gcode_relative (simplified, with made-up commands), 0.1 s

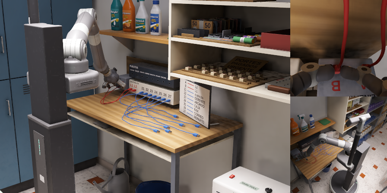R 689 445 860, 70 16 -69, -13 99 9, 8, tips 0 -19 157, 30 95 176, 0 13 160, -30 95 176. Camera -932 -1673 1544, 63 72 -27, 75 -66 0

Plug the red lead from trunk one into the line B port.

G91 G1 X-1.3 Y0.4 Z0.0 A0.0 B0.0 C0.0 S11.2
M100 (thumb) 0.0 -1.5 -0.5
M100 (middle) 0.0 2.1 0.0
